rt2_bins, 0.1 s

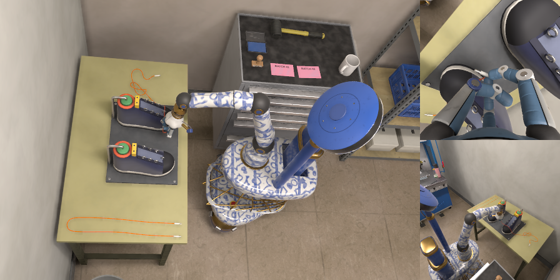R 539 -2 119, 19 15 -97, 89 38 24, 14, tips 0 28 100, 8 1 135, -8 1 135. Base. Camera 627 930 1962, -14 -44 -89, -99 -2 17

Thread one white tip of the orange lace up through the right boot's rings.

0 131 121 136 126 117 163 255 128 128 128 128 128 128 128 128 128 128 128 128
